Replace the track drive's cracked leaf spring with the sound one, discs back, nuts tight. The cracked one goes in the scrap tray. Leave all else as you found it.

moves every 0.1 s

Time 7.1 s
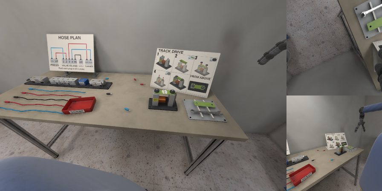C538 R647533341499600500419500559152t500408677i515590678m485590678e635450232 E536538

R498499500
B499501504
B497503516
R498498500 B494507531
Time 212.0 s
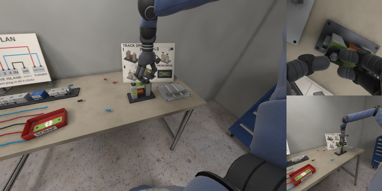C540 R504578380500600499431499428012t500482659i515516660m485516660e604465343 E486540

R498499496501449500500e497493494
R498498495500449500500e496493495
R498498496500449499500e497493495
R499499496500448500500e498493494
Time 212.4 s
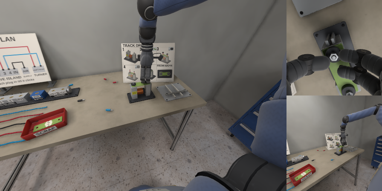C540 R504578379500600500498500400012t500482659i515516660m485516660e602461340 E486540

R500499496500449500500e499494494
R501498496501450500500e500494494
R501498496501451500500e500494494
R501499496500451500500e500494494
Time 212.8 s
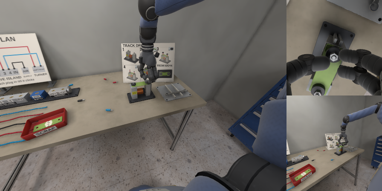C540 R505578378500600500565500424012t500482659i515516660m485516660e602458337 E486540

R501499497500451500500e499494494
R502498498500451500500
R503498498500451500500e500494493
R503499498500450500500
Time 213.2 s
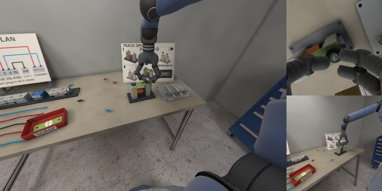C540 R506578378500600499599500486012t500482659i515516660m485516660e601454334 E486540

R503499498501450500500
R502498499501451500500e498493493
R502499500500451500500
R501499501500455499500t500505500i500495500m500495500
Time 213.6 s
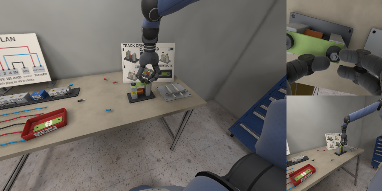C540 R507578378500600499584501555012t500482659i515516660m485516660e600451331 E486540

R501499501500470500500
R500498500501487500500t500505500i500495500m500495500e504504503
Rt500499500i500500501m500495500
R500499499500500500500t500500499i500499500m500498500
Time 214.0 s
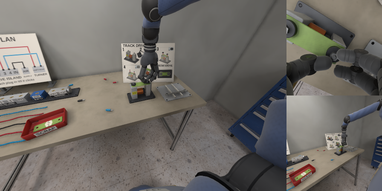C540 R507578378500600500571500570004t500484660i515513661m485510660e600451331 E486540

Rt500503498i500498499m500499499
Rt500505497i500496498m500499498
R499499498500504500500t500503498i500498498m500500499e504507506
R498499498500521500500e510519516
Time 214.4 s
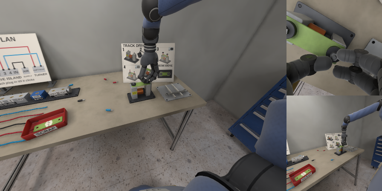C540 R507578378500600500575500566003t500485659i515513661m485509659e601452331 E486540

R497499497500538500500i500497498
R497499498500547500500t500503498i500496498
R496499498500549500500t500504498m500499500
R496499498500549500500t500505498i500495498e502509508
